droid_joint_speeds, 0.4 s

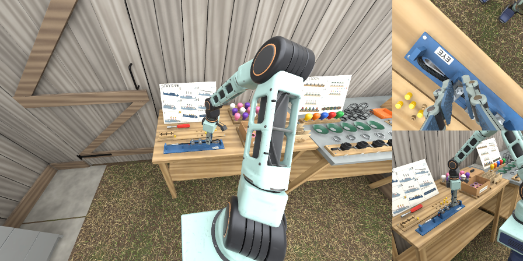R joints 23 41 27 107 -29 38 -35, 511 -17 81, 1 0 -100, -83 55 -1, 18. Torso joints 439. Base. Camera 0 125 725, 68 -8 -73, -12 -99 0

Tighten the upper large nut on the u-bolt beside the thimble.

[-0.32, -0.09, -0.39, 0.02, 0.38, -0.09, 1.19, 0.94, 0.000, 0.000, 0.000, 0.000]
